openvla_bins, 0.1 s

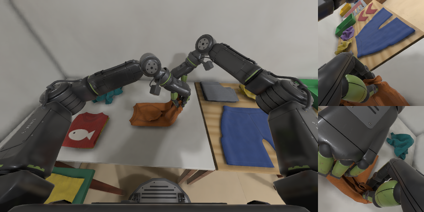R 95 -83 564, 8 66 75, -100 9 3, 0, tips 16 37 126, 22 52 126, 4 53 126, -12 47 121, -28 49 109. L 94 -3 492, 10 66 75, -99 5 9, 0, tips 15 -39 124, 21 -53 126, 3 -50 126, -12 -47 122, -28 -49 110. Base. Camera 1297, 0 -66 -75

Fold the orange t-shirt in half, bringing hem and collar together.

121 126 127 128 129 127 0 128 128 128 128 128 128 128 128 128 128 128 128 128 128 128 121 126 126 128 130 126 0 128 128 128 128 128 128 128 128 128 128 128 128 128 128 128 128 128 128
